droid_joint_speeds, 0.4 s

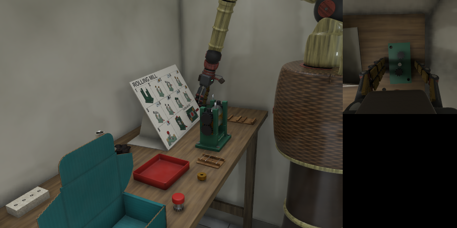R joints 22 50 21 89 -133 -9 108, 637 -213 24, 25 2 -97, 6 -100 0, 92. Torso joints 384. Camera -4 1128 490, 50 -80 -33, -85 -52 -5

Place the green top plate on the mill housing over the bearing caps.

[0.00, 0.00, -0.01, 0.01, -0.01, -0.01, 0.01, 0.58, 0.000]
